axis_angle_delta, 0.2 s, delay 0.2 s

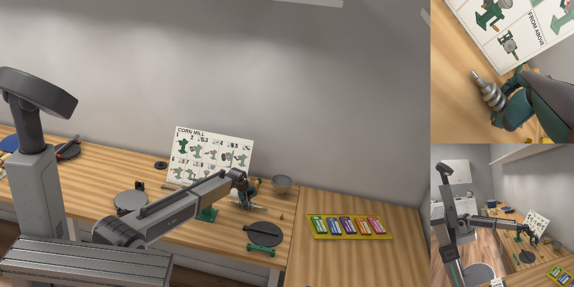R 697 -413 22, -20 -27 -94, 97 -16 -16, 40, tips 15 17 122, 24 72 123, 6 73 123, -9 31 78, -18 32 70. Base. Camera -878 -368 1285, 86 7 -51, 11 -99 5

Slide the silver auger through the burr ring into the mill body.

position: 0.0 0.0 0.0; gripper: 1.4; thumb: 0.2 2.2 -0.5; index: -0.1 -1.0 -0.1; middle: 0.0 -0.9 -0.3; ring: 0.0 -0.1 -0.3; little: 0.1 -0.1 -0.3
base: 0.0 0.0 0.0
